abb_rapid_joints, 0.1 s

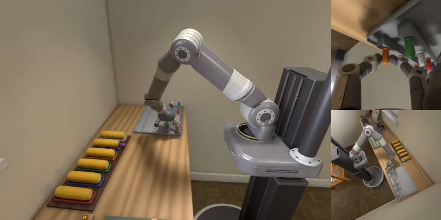R joints -1 46 -33 109 -34 55 23, 388 -341 68, -48 -43 -76, 66 -75 0, 12, tips 0 -20 176, 30 120 161, 0 16 178, -30 119 162. Torso joints 810. Base. Camera 413 692 660, 4 -90 -43, -100 -4 1
MoveAbsJ [-0.6,46.4,-32.5,109.3,-33.6,55.3,22.8], vmax, fine, tool0;
g_MoveTo 12.3;
Set_thumb [0.0,-19.6,176.0];
Set_index [30.3,120.0,161.2];
Set_middle [0.0,16.0,178.2];
Set_ring [-30.3,118.6,162.3];
Set_torso [809.8];
Set_base [0.0,0.0,0.0];

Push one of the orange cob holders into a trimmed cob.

MoveAbsJ [-1.0,45.0,-33.0,109.5,-34.2,56.5,21.9], vmax, fine, tool0;
g_MoveTo 0.0;
Set_thumb [0.0,-11.0,172.3];
Set_index [30.3,113.0,167.2];
Set_middle [0.0,1.0,171.7];
Set_ring [-30.3,112.6,167.3];
